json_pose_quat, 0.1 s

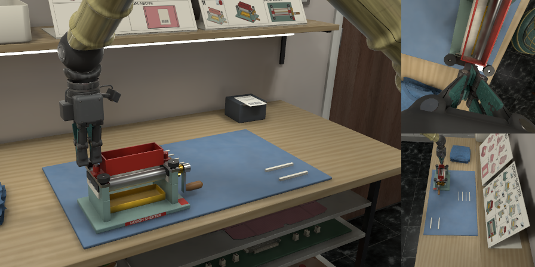R 622 -680 159, 0 0 -100, -23 97 0, 0. Base. Camera 653 220 562, -28 -89 -37, -96 29 3
{"arm": {"position": [0.622, -0.680, 0.159], "rotation": [0.000, 0.114, -0.993, -0.002], "gripper": 0.000}, "base": [0.000, 0.000, 0.000]}

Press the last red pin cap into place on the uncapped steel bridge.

{"arm": {"position": [0.622, -0.680, 0.158]}}
